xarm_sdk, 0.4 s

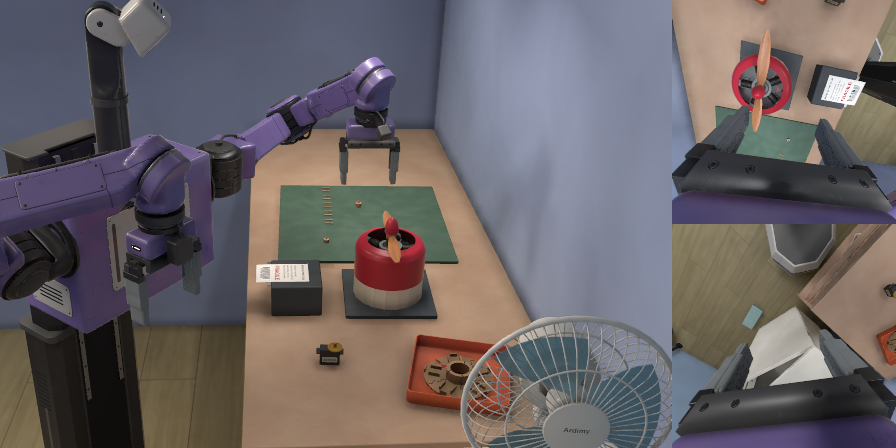R 374 -200 1137, 0 0 -100, 0 100 0, 94. L 311 445 1096, 0 0 -100, -77 -63 0, 93. Base. Camera 1163 -921 1803, -50 74 -45, 82 58 3
right.set_servo_cartesian([374.4, -199.6, 1137.5, 180.0, 0.1, -179.9])
right.set_gripper_position(850)
left.set_servo_cartesian([310.9, 444.8, 1095.6, -179.8, -0.1, -50.6])
left.set_gripper_position(837)
base.move(0.0, 0.0, 0.0)

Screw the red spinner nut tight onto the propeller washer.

right.set_servo_cartesian([374.6, -199.2, 1137.5, 180.0, 0.1, -179.9])
left.set_servo_cartesian([308.8, 444.0, 1098.0, -180.0, -0.1, -50.6])
base.move(0.1, 0.0, 0.0)
